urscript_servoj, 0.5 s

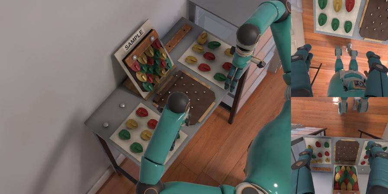R joints 141 73 -52 116 135 -115 0, 332 -166 314, 0 0 -100, 0 100 0, 126, tips 0 -75 146, 12 74 147, -12 74 147. L joints 123 59 -48 110 -68 115 -4, 423 118 227, 0 0 -100, 0 -100 0, 126, tips 0 75 145, 12 -74 147, -12 -74 147. Torso joints 330. Base. Camera 138 578 1546, 32 -35 -88, -84 -54 -9
servoj([2.4633, 1.2823, -0.9014, 2.0271, 2.3532, -2.0106, 0.0019]) # right
rq_move(0) # right
set_thumb([0.000, -0.075, 0.146]) # right
set_index([0.012, 0.074, 0.147]) # right
set_middle([-0.012, 0.074, 0.147]) # right
servoj([2.1411, 1.0375, -0.8302, 1.9247, -1.1785, 2.0093, -0.0683]) # left
rq_move(0) # left
set_thumb([0.000, 0.075, 0.145]) # left
set_index([0.012, -0.074, 0.147]) # left
set_middle([-0.012, -0.074, 0.147]) # left
set_torso([0.330])
set_base([0.000, 0.000, 0.0000])

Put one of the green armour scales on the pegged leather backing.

servoj([2.4684, 1.2769, -0.9023, 2.0274, 2.3561, -2.0093, 0.0091]) # right
servoj([2.1396, 1.0434, -0.8270, 1.9305, -1.1749, 2.0089, -0.0674]) # left
set_base([0.059, -0.063, 0.0014])
